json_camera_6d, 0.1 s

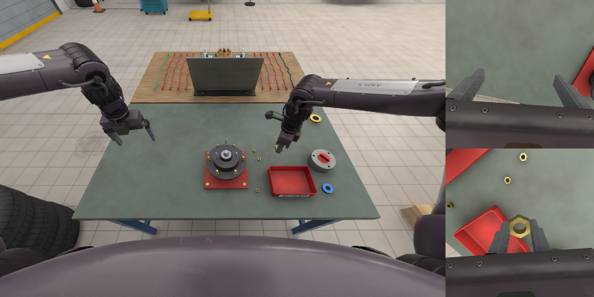R 246 -6 685, 0 57 82, 45 -73 51, 31. L -321 -34 592, 0 57 82, 98 -15 10, 110. Base. Head 0 55. Camera 684, 0 -57 -82
{"right": {"position": [0.246, -0.006, 0.685], "rotation": [-0.893, -0.370, 0.257, 0.451, -0.730, 0.514], "gripper": 0.031}, "left": {"position": [-0.321, -0.034, 0.592], "rotation": [-0.182, -0.808, 0.560, 0.983, -0.151, 0.102], "gripper": 0.110}, "base": [0.000, 0.000, 0.000], "head": [-0.001, 0.961]}

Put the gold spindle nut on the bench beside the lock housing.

{"right": {"position": [0.295, 0.004, 0.717], "rotation": [-0.834, -0.452, 0.316, 0.552, -0.684, 0.477], "gripper": 0.000}, "left": {"position": [-0.321, -0.034, 0.592], "rotation": [-0.182, -0.808, 0.560, 0.983, -0.151, 0.103], "gripper": 0.110}, "base": [0.000, 0.000, 0.000], "head": [0.001, 0.962]}
